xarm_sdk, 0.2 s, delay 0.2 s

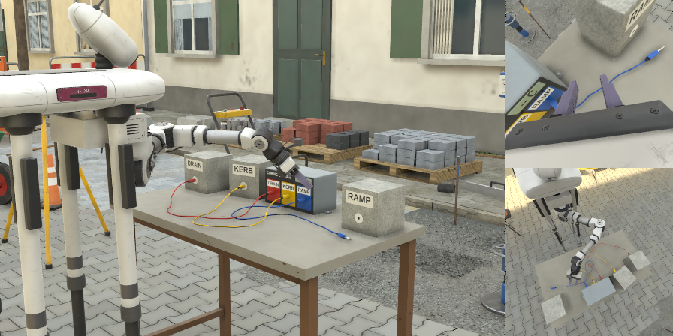R 835 -171 938, 54 -44 -72, -63 -77 -1, 39. Base. Camera -765 -1611 1440, 67 72 -20, 73 -68 -1
arm.set_servo_cartesian([835.4, -171.1, 937.5, -179.6, -44.0, -39.5])
arm.set_gripper_position(302)
base.move(0.0, 0.0, 0.0)

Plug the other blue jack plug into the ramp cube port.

arm.set_servo_cartesian([809.2, -269.9, 919.6, -179.4, -44.3, -57.0])
base.move(-0.1, 0.0, 0.0)
